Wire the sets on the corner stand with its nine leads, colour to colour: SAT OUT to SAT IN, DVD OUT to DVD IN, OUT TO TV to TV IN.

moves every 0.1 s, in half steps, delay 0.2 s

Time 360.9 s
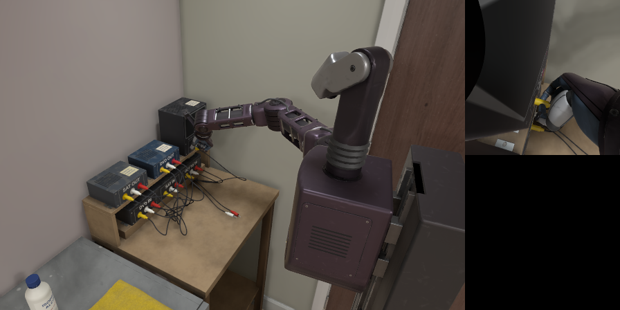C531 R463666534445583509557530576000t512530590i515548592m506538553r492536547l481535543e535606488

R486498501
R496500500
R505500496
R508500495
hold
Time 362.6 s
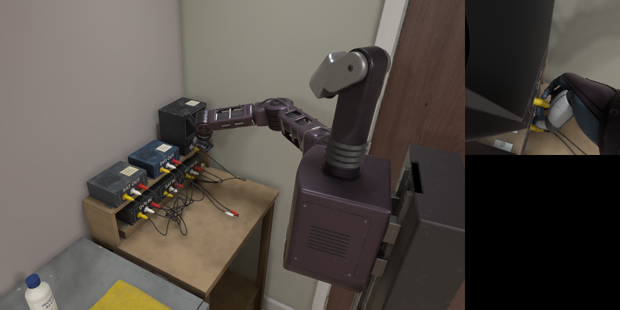C531 R464666533445583508557530576011t514522591i515556592m506537555r492535548l481535544e536606488

R527476490502480501500t500501500m500499503r500501503
R537474485502466501500m500500502l500500501
R545476476501450498500r500500503l500500502
R547484468502434497500
R542494460505420496500
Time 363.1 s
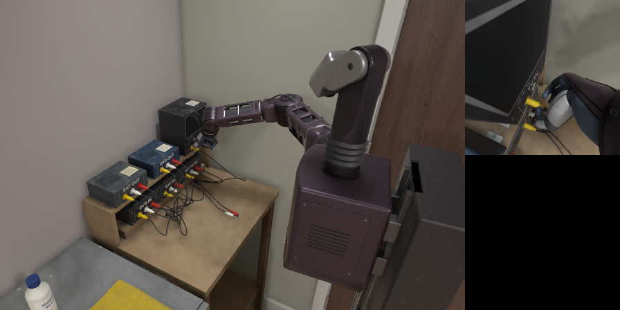C531 R468662532444583500545530584010t514523590i515556592m506536561r492534553l482533549e545603490

R531500451505410496500
R520504442504402493500
R513506435504400493500
R505508429503398495500
R504512428503398495500
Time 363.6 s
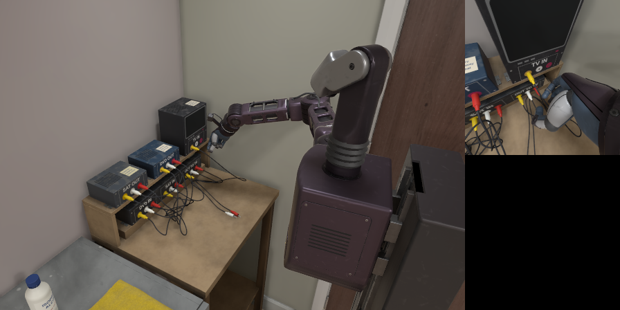C531 R478661520460586467479526594010t514523590i515556592m506537562r492534555l482533550e564602491

R507522430505396496500
R512530437504396498500
R518536450504398498500e462512501
R526542460505396503500e458516500
R530542465505398508500e458520500
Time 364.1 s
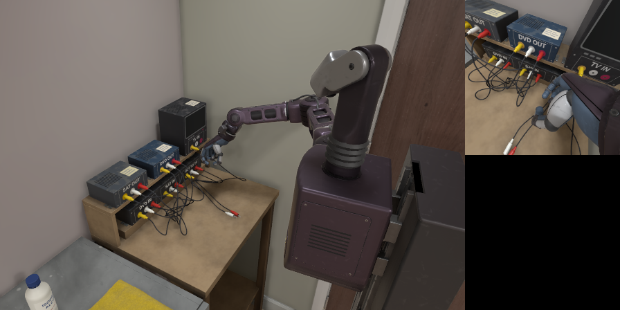C531 R482666502503588453413526542010t514523590i515556592m506537562r492534555l482533550e562605491

R532548466502400513500
R532556466499404518500
R529568464494410522500
R523576465491420523500
R518574469490436520500
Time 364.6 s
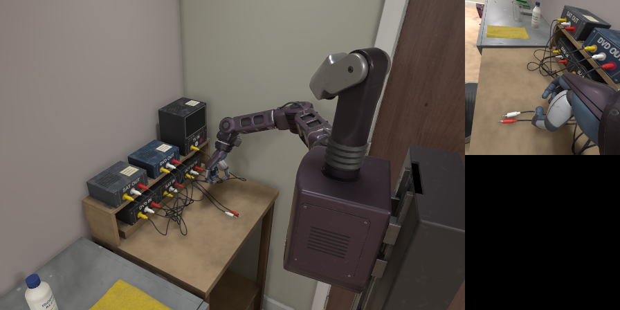C531 R490678494531591472411517459010t514523590i515556592m506537562r492534555l482533550e552611490

R512564477491454515500
R507544484494472510500
R503524490
R502510497
hold
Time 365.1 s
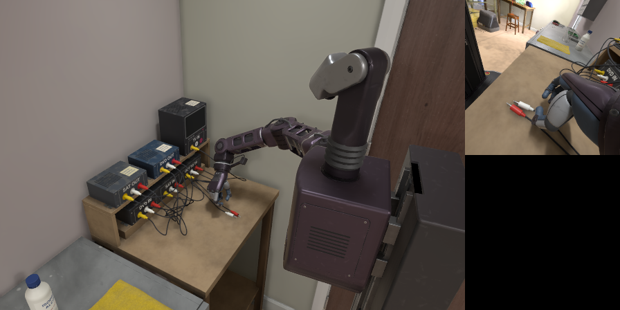C531 R495695487528594480441500419010t514523590i515556592m506537562r492534555l482533550e542622487

hold
hold
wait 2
R513504489500498500500
R529510478500496500500
R544516468500494500500e537490508
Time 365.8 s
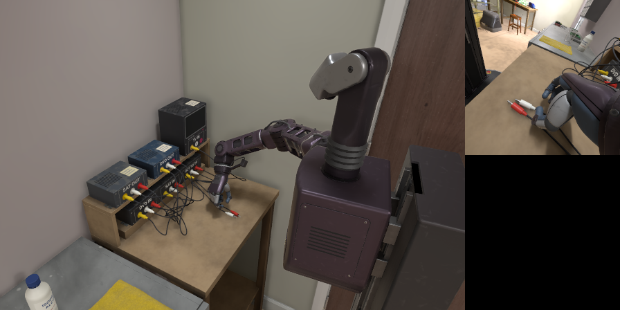C531 R495697487528594480442500418010t514523590i515556592m506537562r492534555l482533550e542623486

R549518464500494500500e540488507
R547522465500494500500
R541522471
R522520483500498500500
R505516496
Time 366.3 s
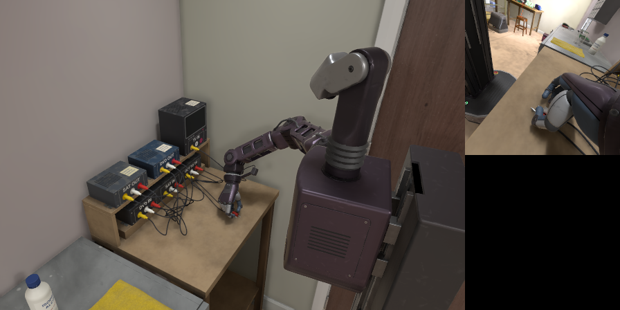C531 R506702479529594482446500416010t514523590i515556592m506537562r492534555l482533550e551621488

R484510507
R472504516
R466500517
R466498517
R467498520
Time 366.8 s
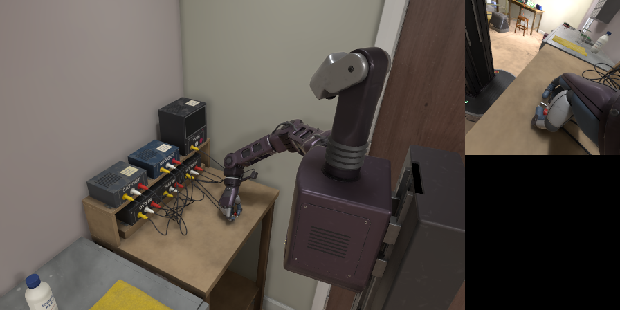C531 R504705481529594482447500415010t514523590i515556592m506537562r492534555l482533550e549624487

R469498517
R488502504
R506506494
R512506491
R508502495
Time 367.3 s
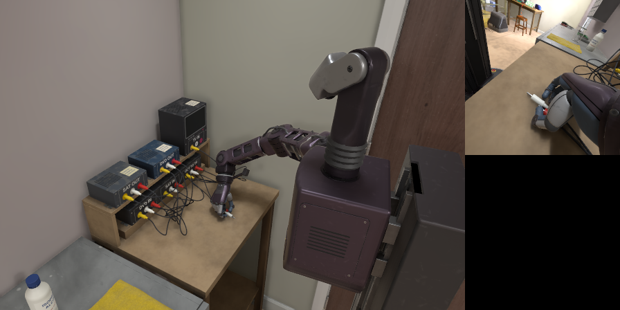C531 R498705484529594482447500415010t514523590i515556592m506537562r492534555l482533550e541627485

hold
hold
hold
hold
hold
hold
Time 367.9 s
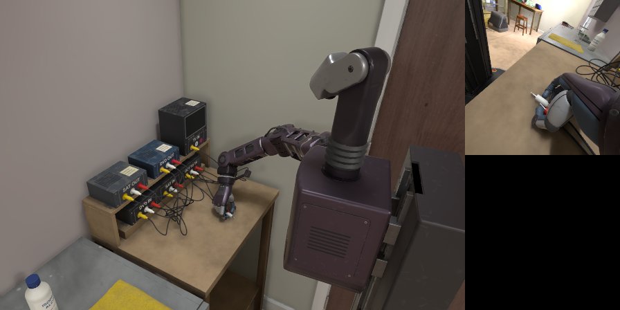C531 R499706484529594482447500415010t514523590i515556591m506537562r492534555l482533550e542627485

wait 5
Rt500499501
Rt500504500i500495500
R498500499
Rt500504500i501495500
R498500499t500499500i500499500
Rt500504497i501495497m500500499r500500499l500500499
Rt501509495i502490494m500500497r500500497l500500498
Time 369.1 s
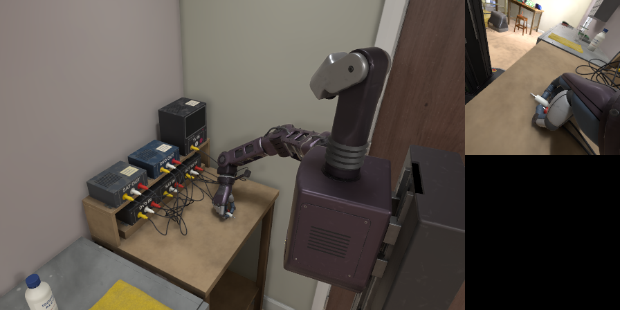C531 R499706484529594482447500415006t515526591i515552592m506537562r492534555l482533550e542627485

Rt501512494i502489493l501500498
Rt501510496i502491496m500500497r500500498l501500498
Rt500508498i501494499m500500497r500500498l501501498
R499498497t500503499i500497500r500500498
Rt500503499m500500497r500500498l500500498
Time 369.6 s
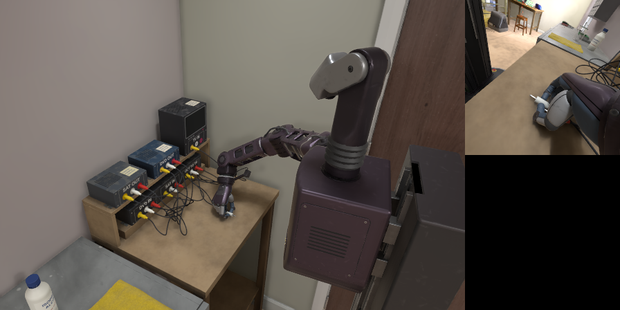C531 R499706484529594482447500415001t515529589i516548589m506537559r492534552l482533548e542627485

R499496497t500505498i500496498r500500498l500500498
R501490498t500504499i501497499m500500498r500500498
R500480500501502498500t500506498i501495498m500500498r500500498l500500498
R498464503504510498500r500501498
R495444513507526492500m500501498l500501499e529454517
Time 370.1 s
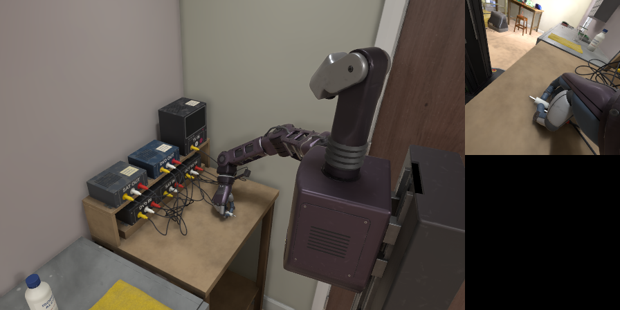C531 R499705484529594482447500415001t515529590i515548591m506537555r492534549l482534545e542627485

R491426523510544487500
R485418533513566482500
R479418539515582479500t501507497i501493497r499501499l500501499
R474426540511596478500t501508496i501492496
R470438538506604482500t501509496i502490495
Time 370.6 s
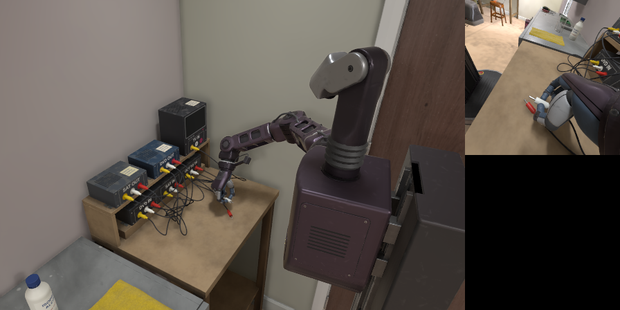C531 R497690489532593479424511436001t515529590i516548591m506538552r492535548l482534544e551616489

R469446537500608488500t501511495i502489494r500501500
R470448538499610495500t501512494i502488493
R477450547497610498500t502513493
R483452555496610500500
R488456567494612499500e519480500
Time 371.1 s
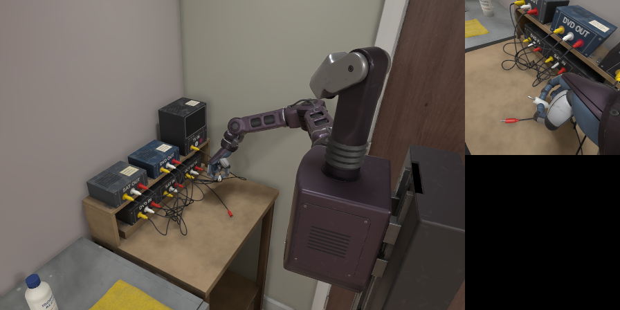C531 R489674499516590460406526520001t515529590i518547592m506538552r491536547l482535543e563607491

R491462574492612498500
R495470579490610497500
R495480579488608497500
R493492575487604499500
R484500565487594502500
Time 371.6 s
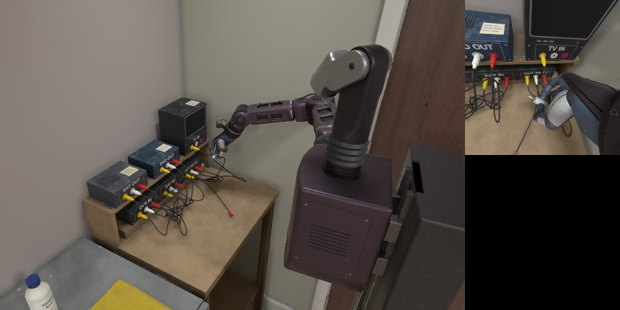C531 R485663517474588459464531588001t515529590i518547592m506538552r492536547l482535543e567603490

R474508552490578501500e435498503
R468514539493560500500
R465512528497542501500
R469514517500526500500
R478510510501514498500t503510495i500491494
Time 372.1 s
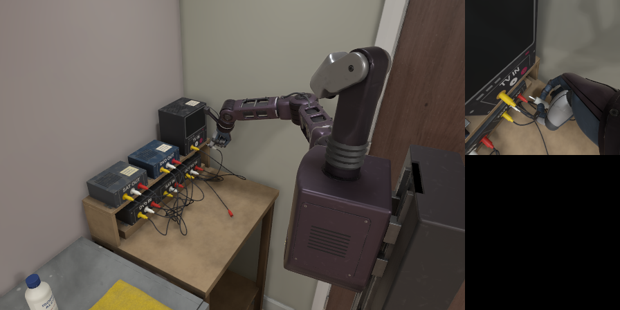C531 R479664534449584480533540585001t515529590i518547592m506538552r492536547l482535543e553603491

R487506506501508498500t503506497i499494497
R495502501
Ri499495497
hold
hold
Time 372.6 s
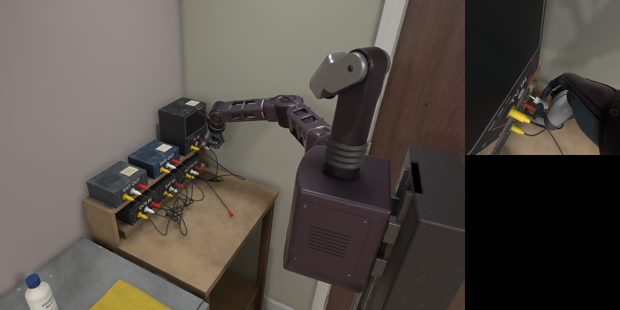C531 R474666537447584487545540580001t517529590i516547592m506538552r492536547l482535543e544604490

hold
hold
hold
hold
R497496498500494500500
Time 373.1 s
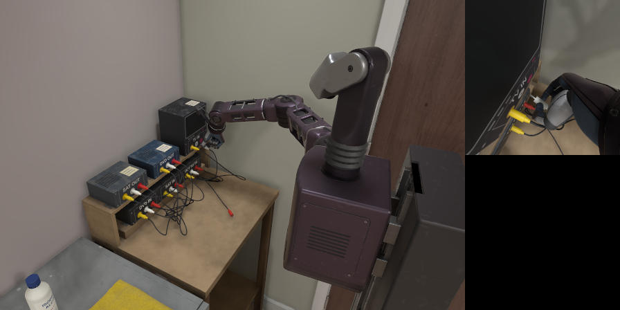C531 R474666537447584487545540580001t517529590i515548591m506538552r492536547l482535543e544604490

R493496500499488497500
R489496503498484496500t500506498
R489496503498482496500
R489496503499488497500
R492498502501494498500
R493498500
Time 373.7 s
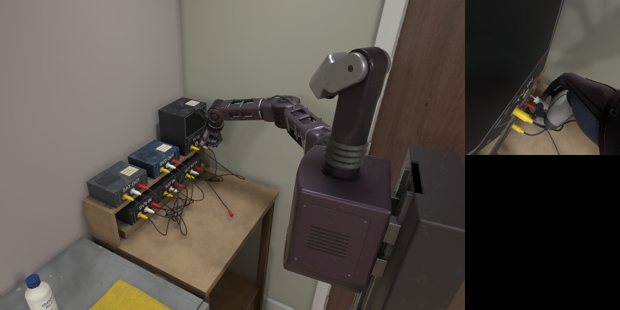C531 R472666538451585480537541584001t517529590i515548592m506538552r492536547l482535543e541605489

R495498501500500500500
hold
hold
hold
hold
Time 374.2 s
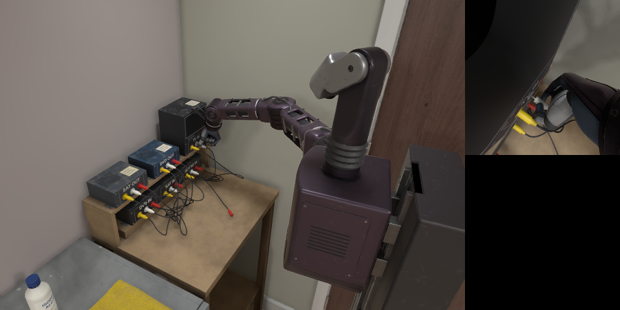C531 R470666539452585479535540584001t516529590i515548592m506538552r492536547l482535543e538605489

hold
R499498497502506504500
R499496497505510508500
R499496497504514512500
R498496499506516513500t500507496i501493496
R499498497504514512500t500508496i502492495
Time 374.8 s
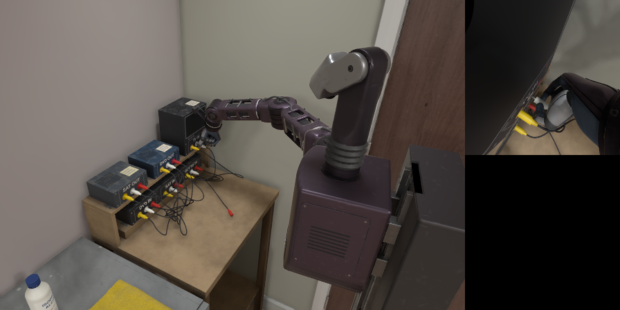C531 R470666539449584482537540584001t516529590i515548592m506538552r492536547l482535543e539605489

R498498496506512510500t501509495i502490494
R499498497503508507500t501511494i502489493
Rt501512494i502488493
Rt502512493i502487492
R496496495i500486491
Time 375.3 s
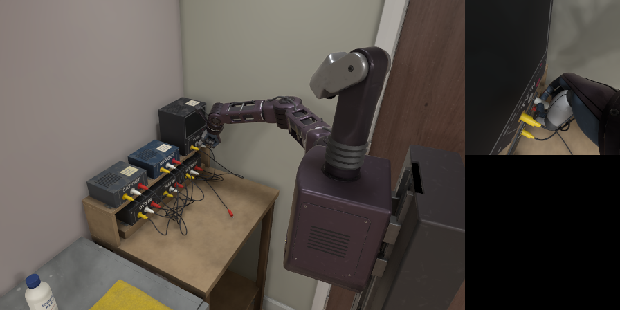C531 R469666539440580492543540581001t516530590i516548592m506538552r492536547l482535543e543605490

Rt502510494i501488492
Rt502506497i502493496
Rt502508496i502491495
R498498499500502500500t502514492i502486490m500500501
R494498499t503520486i504480484
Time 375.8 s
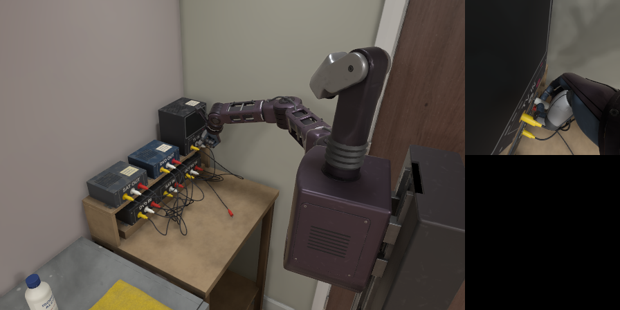C531 R469665539440580492543541581001t515529590i516548592m506538552r492536547l482535543e543605490

R491496499499504497500t504523484i504478482
R488496500499506497500i505478481
R486498501500508500500i506478482
R484498500502510501500
R484496500502508501500
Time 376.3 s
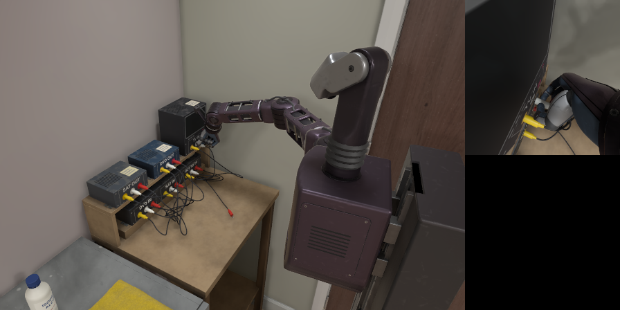C531 R468665540441580493546541579001t514530590i515548592m506538553r492536547l482535543e540606489

R483496501502506501500
R483498501
hold
R489498498500500500500
hold
